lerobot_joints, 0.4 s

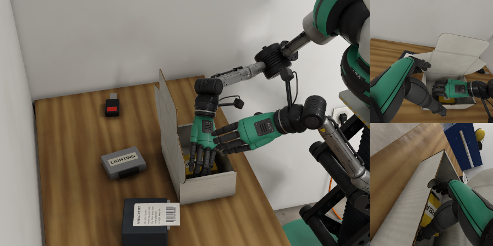R joints 34 29 -31 98 58 -67 -58, 534 -95 30, 34 -3 -94, 13 99 2, 96, tips 15 -15 122, 21 109 122, 4 109 124, -12 110 120, -28 104 102. L joints 27 14 -13 129 34 -86 60, 484 37 241, 8 -75 -65, -99 -13 3, 96, tips 15 12 123, 21 -106 124, 4 -106 125, -13 -107 122, -28 -104 102. Torso joints 254. Base. Camera 968 1063 1133, -25 -75 -61, -94 33 -1
{"right_j1.pos": 33.5, "right_j2.pos": 29.3, "right_j3.pos": -30.9, "right_j4.pos": 97.7, "right_j5.pos": 58.1, "right_j6.pos": -67.4, "right_j7.pos": -58.2, "right_grip.pos": 100, "right_thumb_x.pos": 14.9, "right_thumb_y.pos": -15.0, "right_thumb_z.pos": 121.8, "right_index_x.pos": 20.9, "right_index_y.pos": 109.4, "right_index_z.pos": 122.4, "right_middle_x.pos": 4.3, "right_middle_y.pos": 109.3, "right_middle_z.pos": 124.2, "right_ring_x.pos": -12.4, "right_ring_y.pos": 109.5, "right_ring_z.pos": 120.1, "right_little_x.pos": -27.7, "right_little_y.pos": 103.9, "right_little_z.pos": 102.4, "left_j1.pos": 27.0, "left_j2.pos": 13.6, "left_j3.pos": -13.3, "left_j4.pos": 128.8, "left_j5.pos": 34.3, "left_j6.pos": -85.6, "left_j7.pos": 60.1, "left_grip.pos": 100, "left_thumb_x.pos": 15.0, "left_thumb_y.pos": 12.0, "left_thumb_z.pos": 123.1, "left_index_x.pos": 21.1, "left_index_y.pos": -105.6, "left_index_z.pos": 124.2, "left_middle_x.pos": 4.0, "left_middle_y.pos": -106.2, "left_middle_z.pos": 125.3, "left_ring_x.pos": -12.6, "left_ring_y.pos": -106.9, "left_ring_z.pos": 121.5, "left_little_x.pos": -28.1, "left_little_y.pos": -104.4, "left_little_z.pos": 102.2, "t1.pos": 253.9, "forward.pos": 0.0, "left.pos": 0.0, "turn_left.pos": 0.0}

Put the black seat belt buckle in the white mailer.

{"right_j1.pos": 38.1, "right_j2.pos": 30.2, "right_j3.pos": -29.4, "right_j4.pos": 102.4, "right_j5.pos": 59.6, "right_j6.pos": -74.0, "right_j7.pos": -52.6, "right_grip.pos": 99, "right_thumb_x.pos": 15.0, "right_thumb_y.pos": -14.8, "right_thumb_z.pos": 122.0, "right_index_x.pos": 20.8, "right_index_y.pos": 109.8, "right_index_z.pos": 122.0, "right_middle_x.pos": 4.4, "right_middle_y.pos": 108.9, "right_middle_z.pos": 124.1, "right_ring_x.pos": -12.3, "right_ring_y.pos": 109.5, "right_ring_z.pos": 120.4, "right_little_x.pos": -27.7, "right_little_y.pos": 105.9, "right_little_z.pos": 101.4, "left_j1.pos": 26.2, "left_j2.pos": 13.5, "left_j3.pos": -12.3, "left_j4.pos": 128.7, "left_j5.pos": 34.7, "left_j6.pos": -84.5, "left_j7.pos": 59.9, "left_grip.pos": 100, "left_thumb_x.pos": 15.0, "left_thumb_y.pos": 12.0, "left_thumb_z.pos": 123.1, "left_index_x.pos": 21.1, "left_index_y.pos": -105.6, "left_index_z.pos": 124.2, "left_middle_x.pos": 4.0, "left_middle_y.pos": -106.2, "left_middle_z.pos": 125.3, "left_ring_x.pos": -12.6, "left_ring_y.pos": -106.9, "left_ring_z.pos": 121.5, "left_little_x.pos": -28.1, "left_little_y.pos": -104.4, "left_little_z.pos": 102.2, "t1.pos": 253.9, "forward.pos": 0.0, "left.pos": 0.0, "turn_left.pos": 0.0}
